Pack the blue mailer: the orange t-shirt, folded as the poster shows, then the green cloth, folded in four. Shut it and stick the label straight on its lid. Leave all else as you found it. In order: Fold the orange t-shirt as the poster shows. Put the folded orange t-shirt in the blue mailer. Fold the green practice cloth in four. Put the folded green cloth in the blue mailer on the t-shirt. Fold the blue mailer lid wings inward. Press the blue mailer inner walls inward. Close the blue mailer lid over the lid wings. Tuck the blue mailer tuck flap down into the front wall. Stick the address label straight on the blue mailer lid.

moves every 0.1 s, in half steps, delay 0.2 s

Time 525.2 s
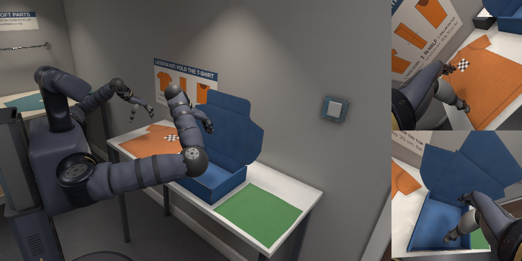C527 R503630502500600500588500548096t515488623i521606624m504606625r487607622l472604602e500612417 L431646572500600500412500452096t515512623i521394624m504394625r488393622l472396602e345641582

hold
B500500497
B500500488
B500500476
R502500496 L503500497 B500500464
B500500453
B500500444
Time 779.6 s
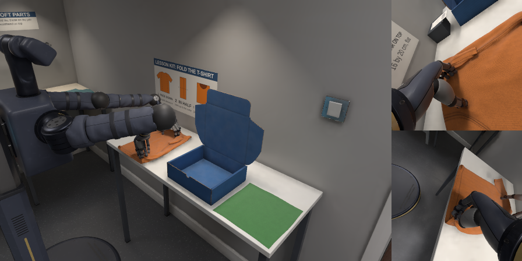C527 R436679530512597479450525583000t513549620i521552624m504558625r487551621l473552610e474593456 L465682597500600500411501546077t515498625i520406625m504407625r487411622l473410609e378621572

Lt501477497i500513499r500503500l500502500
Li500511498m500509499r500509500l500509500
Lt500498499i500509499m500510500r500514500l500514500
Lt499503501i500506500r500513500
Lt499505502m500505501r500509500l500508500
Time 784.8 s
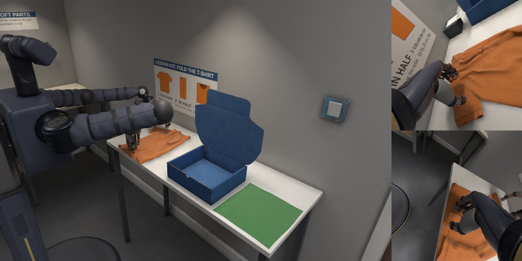C527 R420676547504599490458511590033t515523624i521571625m504571625r487572621l473574609e471593469 L450669607507600499404507528060t515490625i521416625m504415625r487416622l472415609e347624597

R497476508507508505500 L470490524499494499500m500503500
L491498508
hold
L501500499
R499500501 L499500501r500501500l500501500
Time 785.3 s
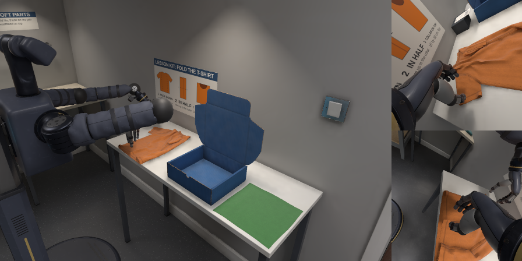C527 R419670550501600496464504593036t515521624i521573625m504573625r487573621l473575609e471591468 L442667614510600498403510522051t515486625i521421625m504420625r487420622l472418609e340624599

R491500508500498500500 L498502507t500495500i500503500m500501500
R482500516501496499500r500501500 L499504511t500498500i500502500m500502500r500502500l500501500
R476500521503494500500 L499508514500500503500t500495500i500503500r500502500l500502500
R473502524501492501500 L499510517t500499500m500502500r500503500
R470502527501492501500 L501512518503500503500t500496500i500502500m500501500l500502500
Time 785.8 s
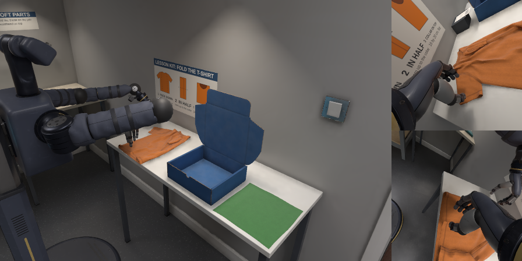C527 R417670552501600497462504592036t515521624i521573625m504573625r487573621l473575609e470592472 L442668616509600498403510522046t515483625i521423626m504422625r487421622l472419609e341624599

R470502527503492500500l500501500 L499514517501500504500t499499500i500502500m500502500r500503500l500502500
R470502524504490502500 L499516514t500496499i500503500l500503500
R473504524504490502500e487502528 L501516513503500503500t500499500m500502500r500503500l500502500
R475506523503490503500 L501518510501500504500t500496500i500502500m500501500l500502500
R479506519501490501500t500499500i500501500m500501500 L501520507501500504500t500501500i501500500m500502500r500501500
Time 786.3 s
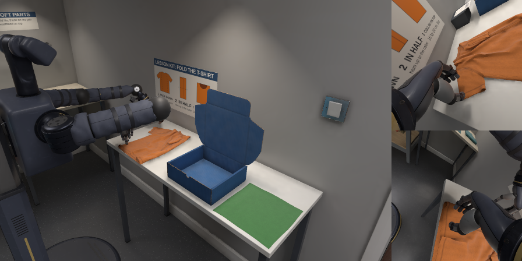C527 R409671559500600499454501589036t515521624i521573625m504573625r487573621l473576609e466594481 L442672620506600498403506522039t515479624i520426626m504424625r488425622l472423609e344625597

R482510516503492500500 L500522506
R485516513504494502500 L500520503501500501500
R490524509503494503500 L500520500500500503500
R493530507501496501500 L500520500501500504500
R494528505 L501518501
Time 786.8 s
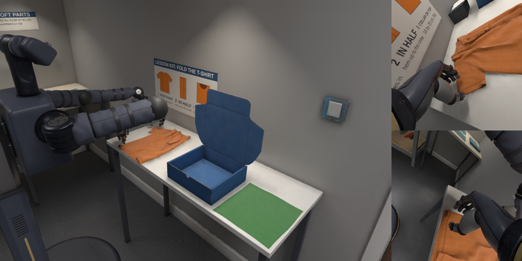C527 R403674564499600501447498585038t514521624i521573625m504573625r487573621l473576609e464598486 L442677622503600499403503522038t515480624i521427626m504426625r488426622l472424609e347626596

R496524504503498500500 L500514500
R499516501
hold
R500500500
L500500500
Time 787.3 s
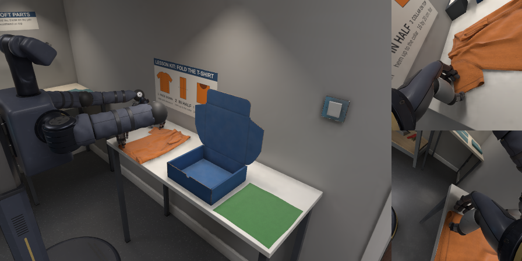C527 R402680565498600502445497584038t514520624i521573625m504573625r487573621l473576609e463602487 L442681622502600500403502522038t515480624i521427626m504426625r488426622l472424609e348627595

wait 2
R500502500 L501502499
R500506500 L501506499
R500510500 L500510500
R500512500 L499512501
R500512500 L499514501
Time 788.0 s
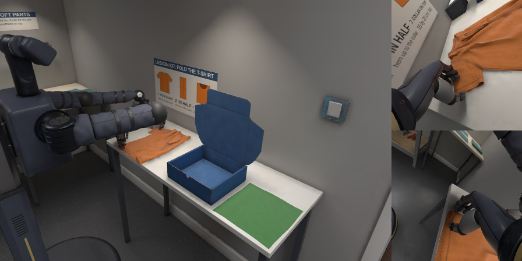C527 R402681565498600503445497584038t514520624i521573625m504573625r487573621l473576609e463603487 L442682622502600500403502522038t515480624i521427625m504427625r488426622l472424609e349628595

Rt501500500 Li499499500
hold
R503510500499500501500t502500500 L499512501
Rt502502500i500499500m500499500r500494500l500494500 Lt500497500i500501500r500506500l500506500
R501508499t502509499i500495499m500497499 Lt501488498i500506499m500503499
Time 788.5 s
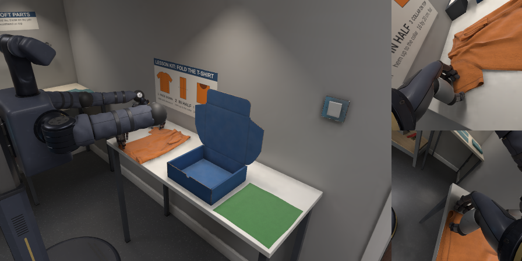C527 R402682565499600503445497584038t514520624i521573625m504573625r487573621l473576609e463603488 L442682622502600500403502523038t515480624i521427625m504427625r488426622l472424609e349628594

R501508499t501501500i500498500m500499500r500497500l500496500 Lt502478495i500511498m500505499
Rt501509499i500495499m500497499r500498500l500498500 L499510501t502476494i500513498m500507499r500502500l500502500
Rt500499500i500501500m500500501 Lt502479493i500513497m500507499r500503500l500503500
Rt501512498i500494499m500497499r500498500l500498500 L497510503t501490497i500508498m500506499r500504500l500505500
R501506499t502522493i500489497m500494498r500498500l500498500 Lt500500501i500504500m500504500r500506500l500506500
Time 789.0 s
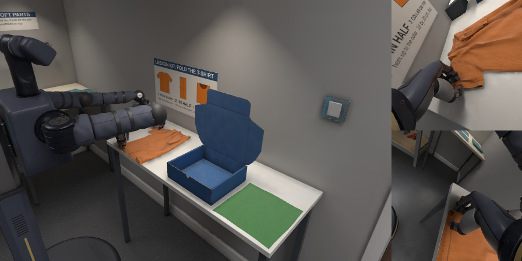C527 R402682565498600502445497584029t515526623i521569625m504571625r487568621l472570609e463603487 L442682622502600500403502523008t517458619i521438623m504433624r488432622l472430609e349628594

Rt503524493i500487497m500492498 Lt499505503i500501501m500501501
Rt502521492i499488497m500492498r500497500l500497500 Lt499505502
R501504501t501508498r500496500l500496500 Lt499508503i500498501m500498502r500499500l500499500
Rt500503500i500494499m500496500r500495500l500495500 Lt499511503i500495501m500497501r500496500l500496500
R503504500t500498502i500497500m500498501r500496500l500496500 Lt499512503i500494502m500496502r500495500l501495500
